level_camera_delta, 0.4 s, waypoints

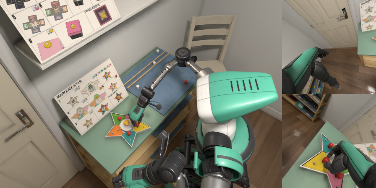R -29 1112 652, -2 100 -2, -67 -3 -74, 7, tips 17 30 124, 16 60 125, 7 45 63, -10 43 56, -22 42 51. L -23 731 207, 0 100 0, 100 0 -4, 96, tips 15 12 123, 21 -106 124, 4 -106 125, -13 -107 122, -28 -104 102. Base. Camera 1158, 0 78 62, 100 0 0

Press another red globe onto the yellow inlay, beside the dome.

R500501500500500500501t500499500i500501500m500500500r500500500l500499500 L500500500 B500500500
